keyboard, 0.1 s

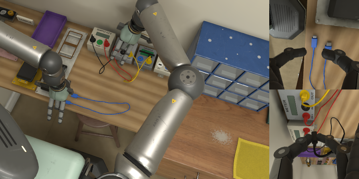R 28 961 598, -30 95 11, -21 5 -98, 5, tips 0 -12 144, 23 88 141, 0 11 147, -23 78 145. L -208 1077 383, 0 100 -1, 27 1 96, 27, tips 0 23 129, 23 -102 129, 0 -21 131, -23 -103 129. Base. Camera 1126, 8 92 37, 100 -9 0

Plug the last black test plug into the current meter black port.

R> d4 f10 w6 k1 e6 x5 L> a1 x1
